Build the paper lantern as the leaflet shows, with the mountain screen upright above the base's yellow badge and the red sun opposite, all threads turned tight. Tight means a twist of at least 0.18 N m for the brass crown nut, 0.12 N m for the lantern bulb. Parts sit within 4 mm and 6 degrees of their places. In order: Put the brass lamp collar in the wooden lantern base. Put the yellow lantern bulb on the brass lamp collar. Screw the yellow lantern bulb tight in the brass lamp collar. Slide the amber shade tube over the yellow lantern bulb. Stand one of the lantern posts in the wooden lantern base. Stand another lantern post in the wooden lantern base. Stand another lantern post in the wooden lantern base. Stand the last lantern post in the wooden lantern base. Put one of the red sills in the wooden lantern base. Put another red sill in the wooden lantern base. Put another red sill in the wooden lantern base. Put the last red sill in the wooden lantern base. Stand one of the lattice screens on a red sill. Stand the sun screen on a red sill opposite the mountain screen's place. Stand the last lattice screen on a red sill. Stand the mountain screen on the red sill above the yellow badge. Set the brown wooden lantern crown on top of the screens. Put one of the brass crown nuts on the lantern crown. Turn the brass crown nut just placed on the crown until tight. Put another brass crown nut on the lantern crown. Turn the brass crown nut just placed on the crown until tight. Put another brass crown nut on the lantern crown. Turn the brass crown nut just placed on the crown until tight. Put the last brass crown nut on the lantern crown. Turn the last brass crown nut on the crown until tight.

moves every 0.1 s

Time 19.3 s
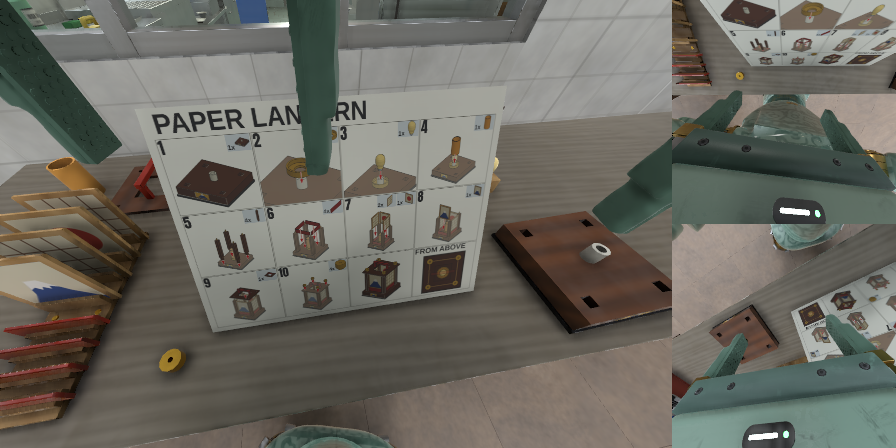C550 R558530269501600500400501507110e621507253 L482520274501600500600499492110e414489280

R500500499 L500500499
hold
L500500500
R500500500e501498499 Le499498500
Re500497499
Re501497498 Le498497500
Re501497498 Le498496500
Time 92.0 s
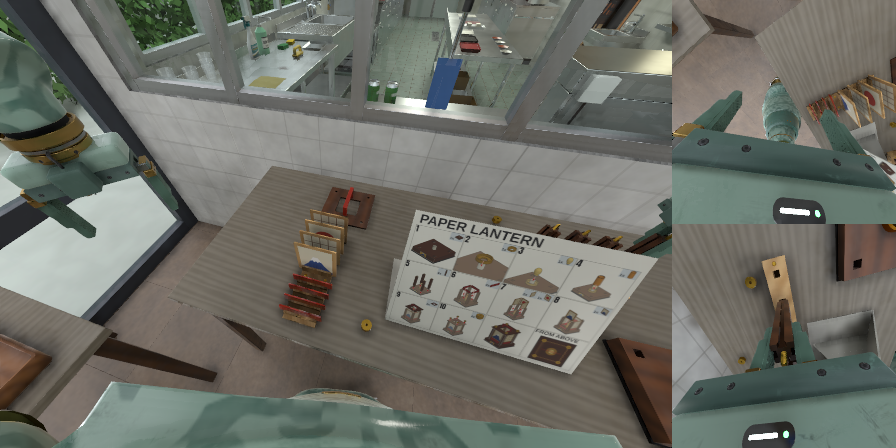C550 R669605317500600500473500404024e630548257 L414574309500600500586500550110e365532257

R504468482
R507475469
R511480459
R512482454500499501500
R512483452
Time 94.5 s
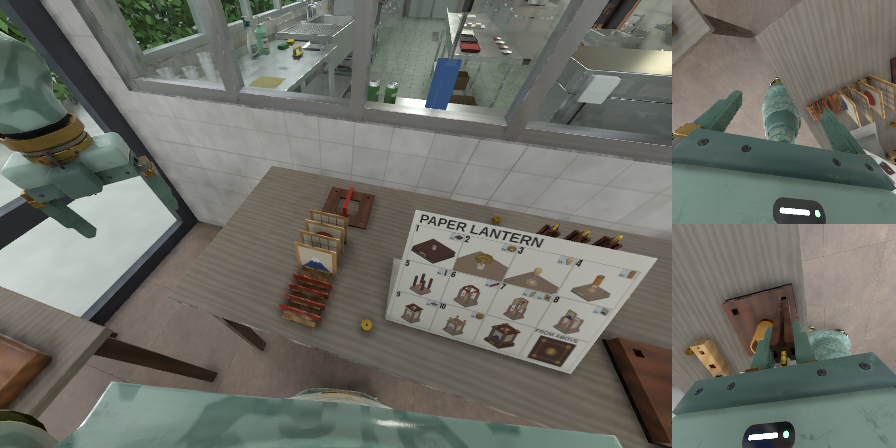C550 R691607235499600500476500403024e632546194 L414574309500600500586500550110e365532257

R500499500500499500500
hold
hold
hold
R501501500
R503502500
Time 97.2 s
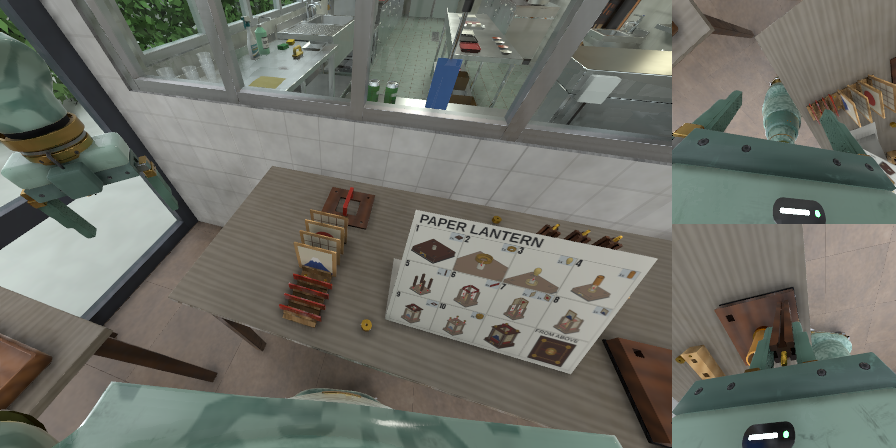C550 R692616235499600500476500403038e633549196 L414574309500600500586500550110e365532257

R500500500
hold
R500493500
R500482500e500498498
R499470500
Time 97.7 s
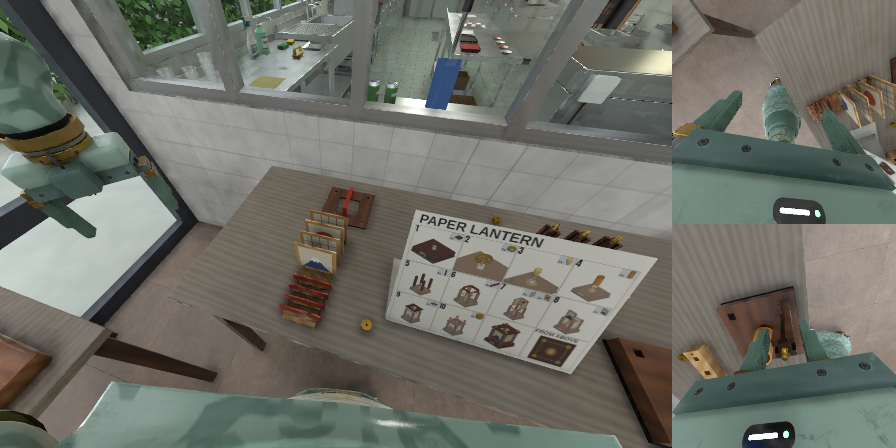C550 R692613235499600500476500403042e632548195 L414574309500600500586500550110e365532257

R499460501
R497460507
R494470515
R490481527
R484490540500501500500e507500516
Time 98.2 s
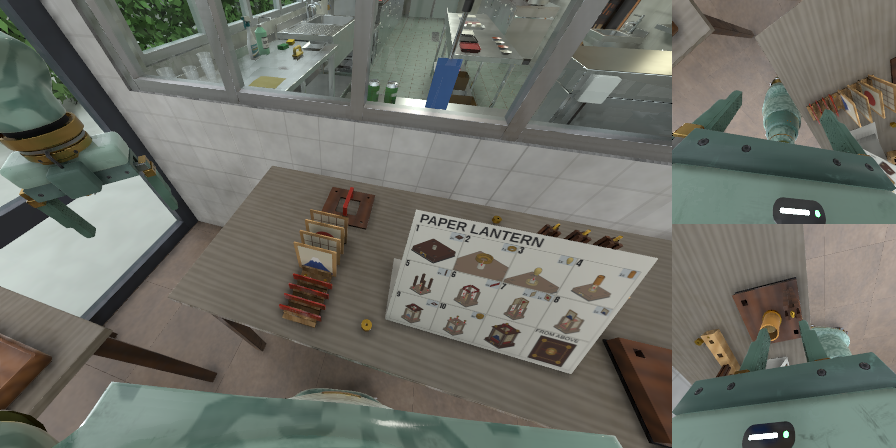C550 R689595241499600500476500403042e633541196 L414574309500600500586500550110e365532257

R481495547e507502519
R480496549e508501523
R479497549
R480498549500501500500
R480498549
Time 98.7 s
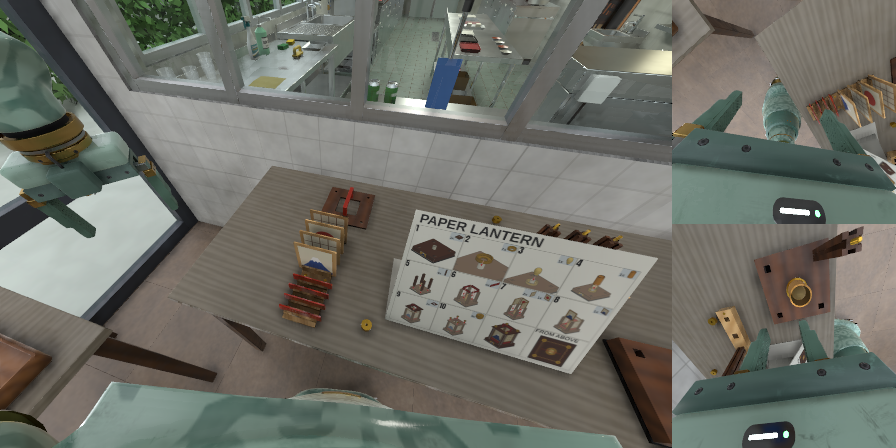C550 R679593265499600500475500403042e637541209 L414574309500600500586500550110e365532257

R480497549
R479496549
R479497549
R480497549501501500500
R480497549
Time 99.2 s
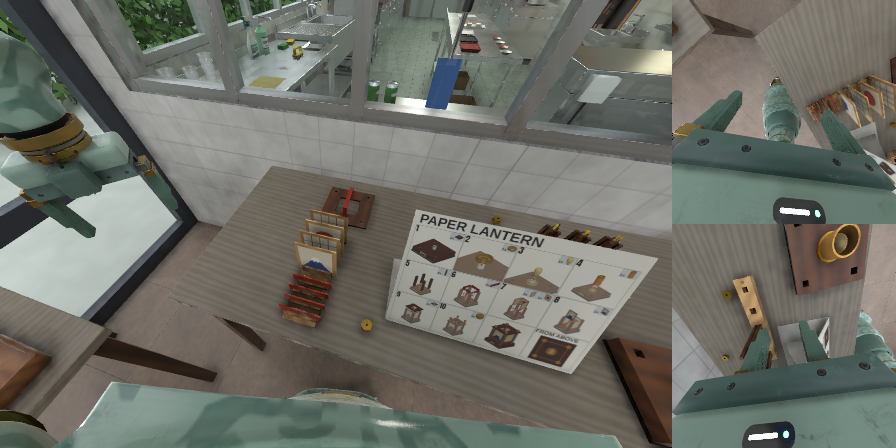C550 R668592292499600499474499403042e638540229 L414574309500600500586500550110e365532257

R479497549
R479497549e492495543
R482500544e490495541
R485503536500501499500
R489510525
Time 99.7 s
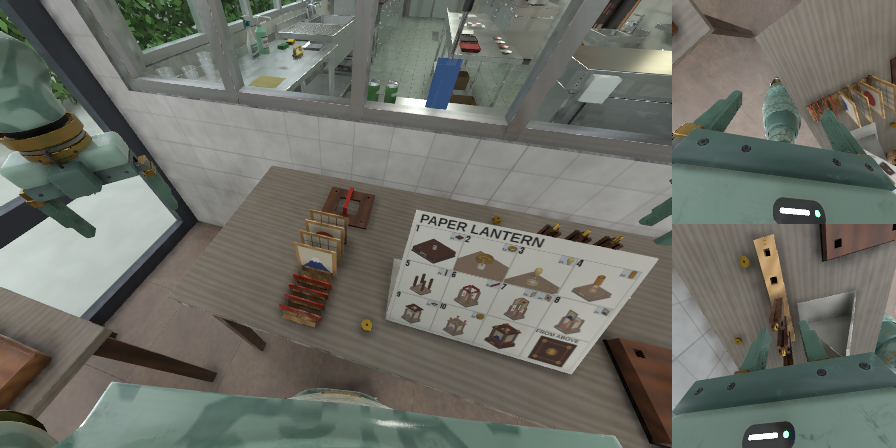C550 R656592319499600499473499404042e633538251 L414574309500600500586500550110e366532257

R495516512
R499517503
R500511501
R500506500
R499503500
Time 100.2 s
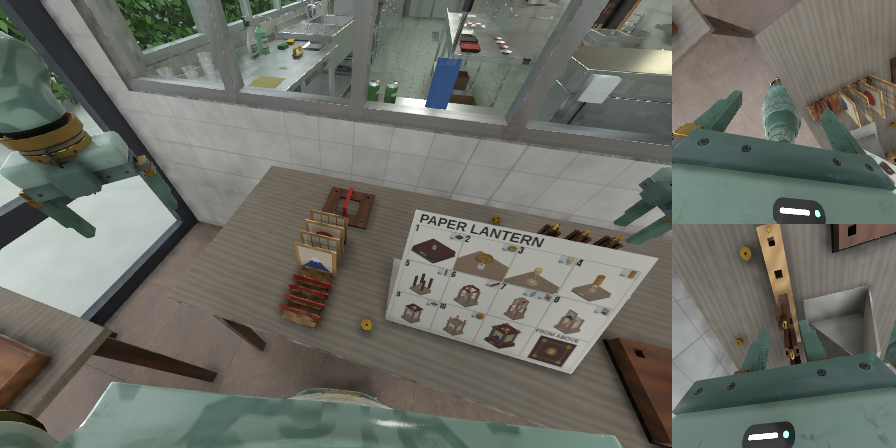C550 R654598323500600499473499404042e632541254 L414574309500600500586500550110e365532257

R500501499
R500500499
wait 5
R500499499
hold
hold
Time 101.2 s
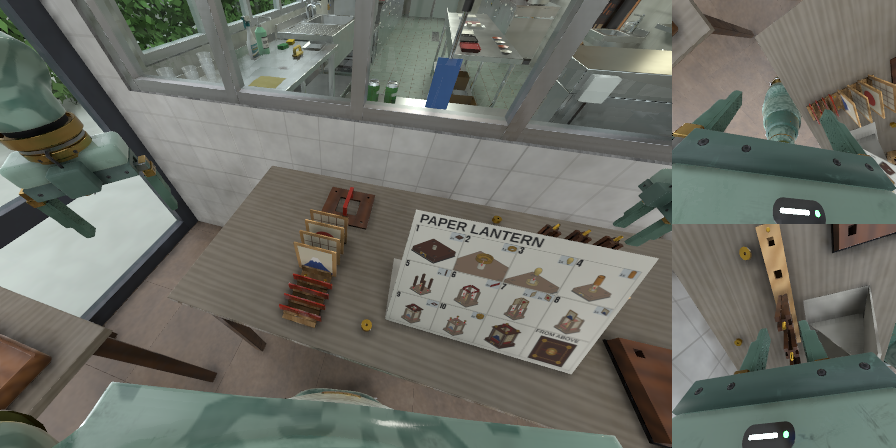C550 R654599322500600499473499404042e632541254 L414574309500600500586500550110e365532257

hold
R500509499
R500520499
R501527499
R501529499
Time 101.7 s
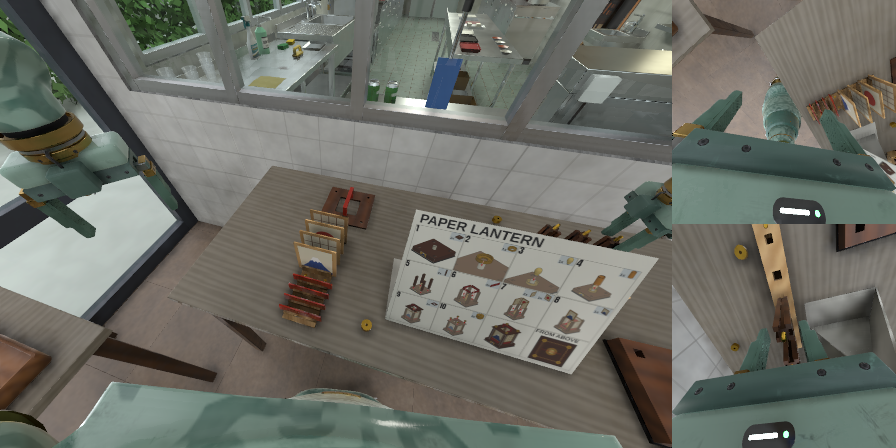C550 R655608322500600499473499404042e632544254 L414574309500600500586500550110e365532257

R500524499
R500517499
R500510500
R500505500
R500503500
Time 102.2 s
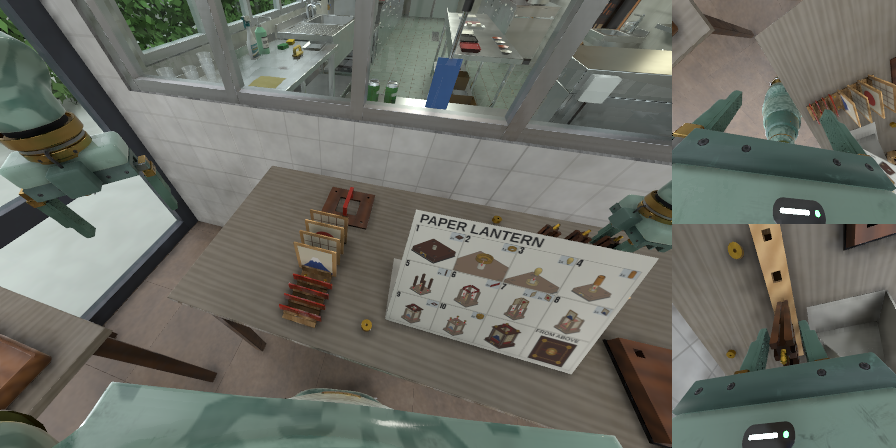C550 R655615322500600499473499404042e631547255 L414574309500600500586500550110e365532257

R500502499
hold
hold
hold
R500499500500500500460
R500499500500500500460
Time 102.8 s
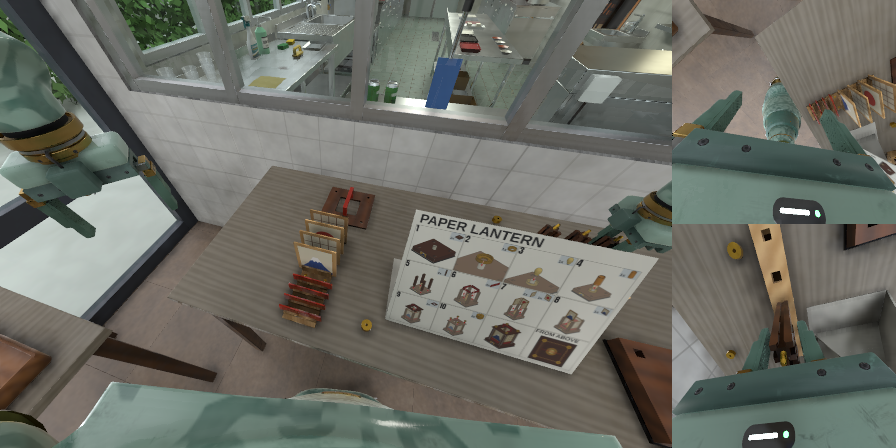C550 R655616322500600499473499404024e631547255 L414574309500600500586500550110e365532257

R499500500500500500463
hold
R500493499
R500482499
R500472498
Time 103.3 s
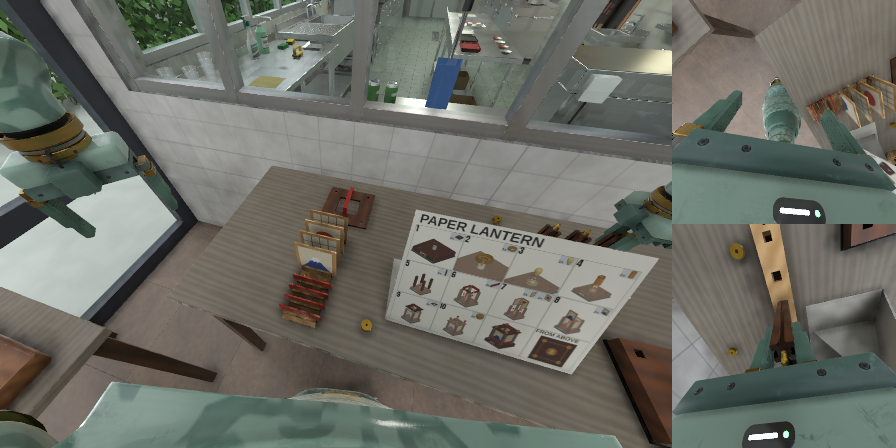C550 R654611322500600499473499404024e631546254 L414574309500600500586500550110e365532257

R500465495
R501469485
R502481472
R503490459500499501500
R503495451
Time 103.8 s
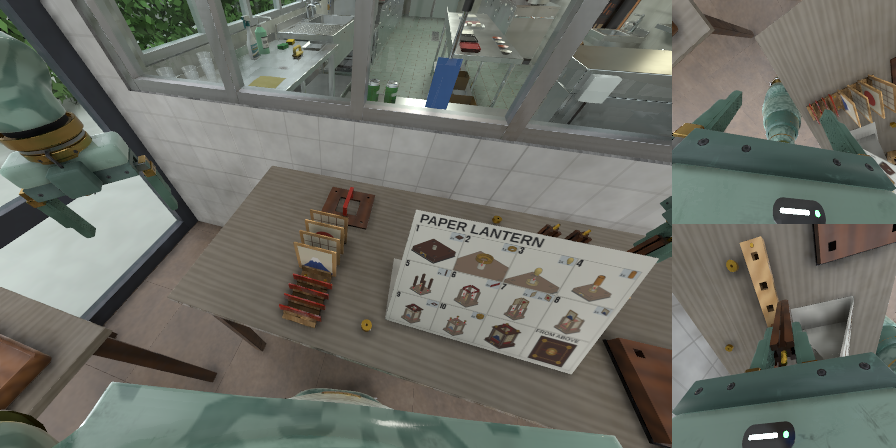C550 R656599308500600500473500404024e636541241 L414574309500600500586500550110e365532257

R503497446
R503498445
R503498445499499500500
R504498445
R504498445e492500450
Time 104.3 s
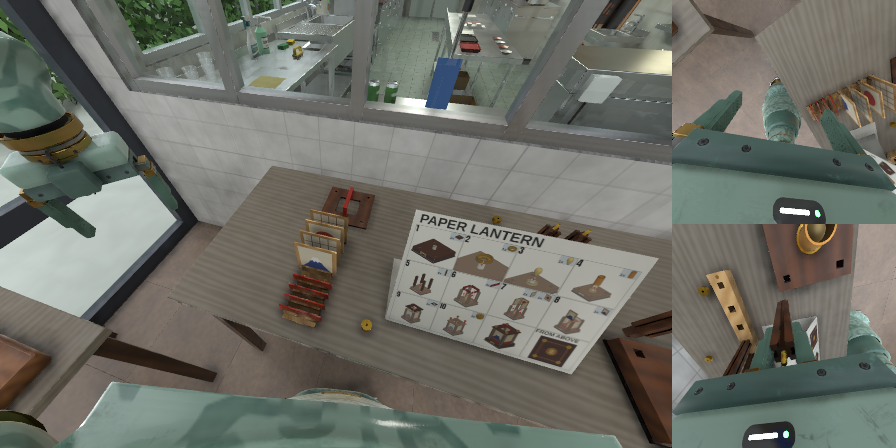C550 R658598278500600500474500403024e637540212 L414574309500600500586500550110e365532257

R503497445500499501500e489502453
R503498445e486500455
R504498445e483498457
R503500450e482498461
R502504458499499500500e484499470
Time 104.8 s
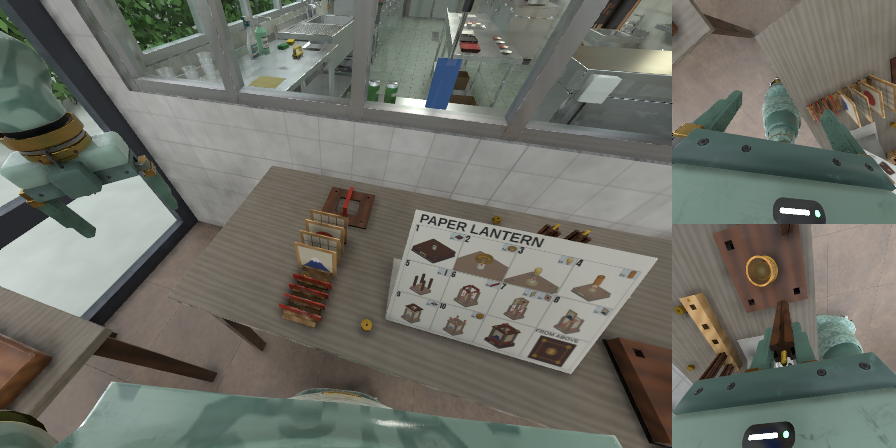C550 R660598250499600500475500403024e629540187 L414574309500600500586500550110e365532257

R502510470
R501517484
R501517494
R501512498
R500506499
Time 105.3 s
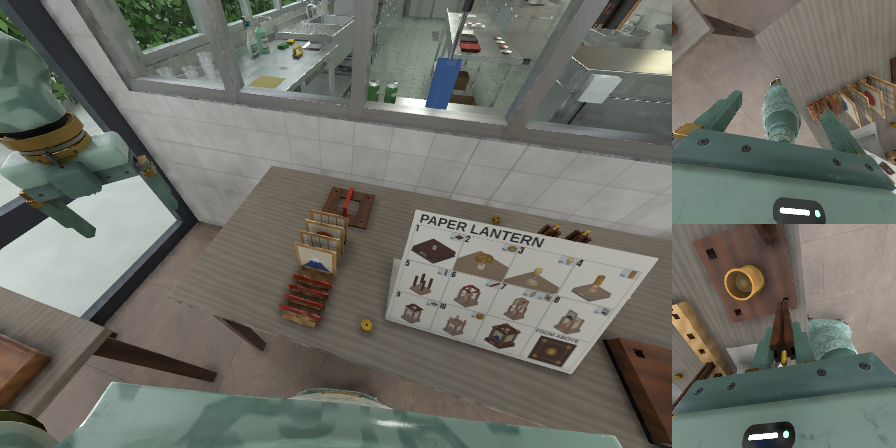C550 R660606244499600499476499403024e626541181 L414574309500600500586500550110e365532257

R499503500
hold
hold
hold
R500500499
R500502497500501500500
